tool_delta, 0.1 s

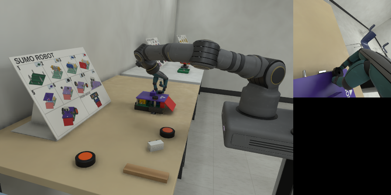R 82 300 1000, 0 100 0, 92 0 40, 11, tips 13 23 104, 12 55 106, 6 38 53. Base. Camera 378, 2 32 95, 100 -5 0

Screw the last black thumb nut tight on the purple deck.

R500498500500499505489t504526490i506471487m500500500 B500500500
